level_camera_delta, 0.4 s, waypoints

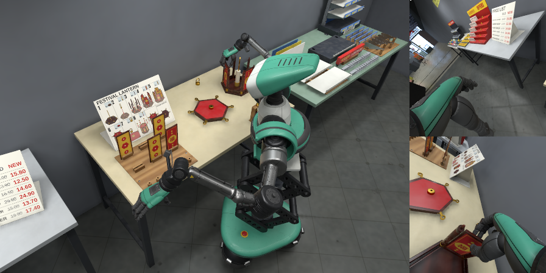R 181 1149 1874, -6 100 0, -98 -6 -20, 20, tips 15 29 124, 23 64 125, 6 64 125, -10 40 66, -22 39 60. L -163 993 654, -1 100 0, 94 1 34, 96, tips 15 12 123, 21 -106 124, 4 -106 125, -13 -107 122, -28 -104 102. Base. Camera 1323, 2 69 72, 100 -3 0

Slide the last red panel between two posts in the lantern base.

R500473498500500500499t500501500i500500500m500500500r500500500l500500500 L500500500 B500500500
